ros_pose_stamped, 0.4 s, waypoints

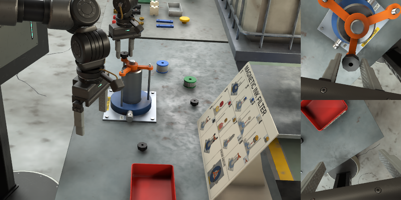R 563 -266 283, 0 0 -100, 0 -100 0, 110. L 400 275 198, 0 0 -100, -67 -75 0, 39. Base. Camera 1045 -1108 947, -30 79 -53, 92 39 5
right_pose: {position: {x: 0.5632, y: -0.2664, z: 0.2834}, orientation: {x: -1.000, y: 0.000, z: 0.000, w: 0.000}}
right_gripper: {position: 0.1100}
left_pose: {position: {x: 0.3995, y: 0.2748, z: 0.1980}, orientation: {x: -0.934, y: 0.357, z: 0.001, w: 0.000}}
left_gripper: {position: 0.0393}
base: {forward: 0.0000, left: 0.0000, turn_left: 0.000}

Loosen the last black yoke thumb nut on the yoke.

right_pose: {position: {x: 0.5634, y: -0.2665, z: 0.2830}, orientation: {x: -1.000, y: 0.000, z: 0.000, w: 0.000}}
left_pose: {position: {x: 0.4001, y: 0.2748, z: 0.1978}, orientation: {x: -0.633, y: 0.774, z: 0.000, w: 0.000}}
